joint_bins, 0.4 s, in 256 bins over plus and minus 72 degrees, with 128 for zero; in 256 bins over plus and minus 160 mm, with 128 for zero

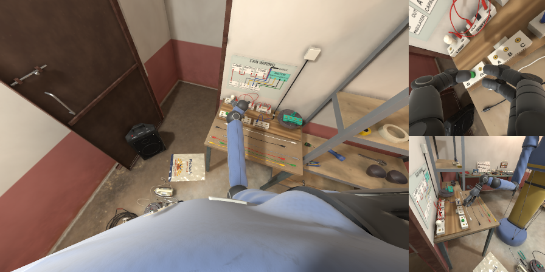R joints 11 -5 4 101 34 -70 118, 851 -318 931, 60 -14 -79, -76 -40 -51, 21, tips 0 -23 159, 15 21 160, -15 21 160. Torso joints 933. Base. Camera 125 -9 1735, 53 -4 -84, -8 -100 0

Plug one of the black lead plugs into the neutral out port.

139 145 96 117 171 91 157 36 128 128 128 128 128 128 128 128 128 127 128 128 128
